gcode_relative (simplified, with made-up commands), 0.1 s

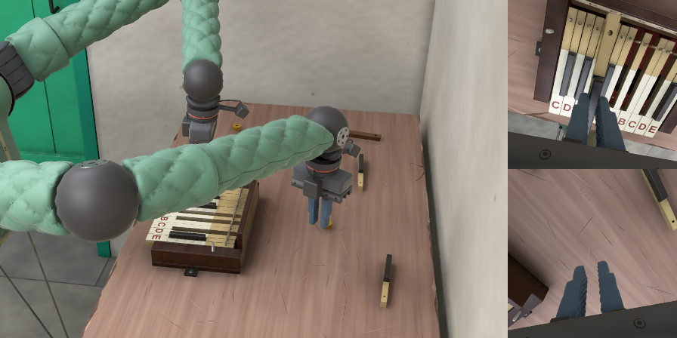R 864 -55 143, 0 0 -100, 89 -46 0, 15. L 594 119 143, -2 0 -100, 5 -100 0, 10. Base. Camera 892 -1284 1024, -11 84 -53, 99 13 1

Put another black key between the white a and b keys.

T1 G91 G1 X18.0 Y-2.0 Z0.0 A0.1 B0.2 C4.1 S14.8
T2 G91 G1 X0.2 Y-17.0 Z-1.4 A0.2 B0.0 C-0.8 S0.0
